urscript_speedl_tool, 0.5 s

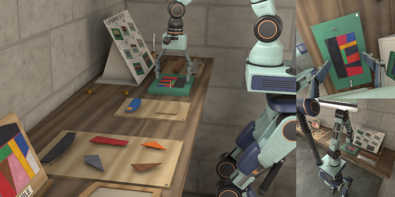R 114 487 1881, -1 100 0, -98 -1 19, 113. Base. Camera 525, 1 30 96, 100 -2 0

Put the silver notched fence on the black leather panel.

speedl(in_tool([-0.141, -0.022, -0.075, 0.00, 0.00, 0.00]), a=5)
rq_move(157)
set_base([0.000, 0.000, 0.000])
